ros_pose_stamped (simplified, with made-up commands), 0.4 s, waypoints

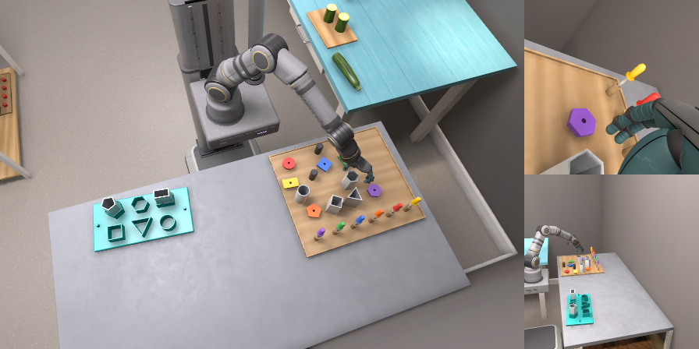R 482 345 932, 0 0 -100, 74 68 0, 67, tips 12 -1 105, 20 79 105, 6 79 106. Base. Camera 821 -162 1988, -38 17 -91, 33 94 4
pose: {position: {x: 0.4824, y: 0.3448, z: 0.9318}, orientation: {x: 0.401, y: 0.916, z: -0.001, w: 0.001}}
gripper: {position: 0.0670}
thumb: {thumb_x: 0.0123, thumb_y: -0.0006, thumb_z: 0.1046}
index: {index_x: 0.0200, index_y: 0.0789, index_z: 0.1055}
middle: {middle_x: 0.0056, middle_y: 0.0790, middle_z: 0.1057}
base: {forward: 0.0000, left: 0.0000, turn_left: 0.000}

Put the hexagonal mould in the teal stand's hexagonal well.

pose: {position: {x: 0.4819, y: 0.3431, z: 0.9149}, orientation: {x: 0.359, y: 0.933, z: 0.000, w: 0.000}}
gripper: {position: 0.0467}
thumb: {thumb_x: 0.0123, thumb_y: 0.0103, thumb_z: 0.1047}
index: {index_x: 0.0200, index_y: 0.0678, index_z: 0.1055}
middle: {middle_x: 0.0056, middle_y: 0.0680, middle_z: 0.1057}
base: {forward: 0.0000, left: 0.0001, turn_left: 0.000}
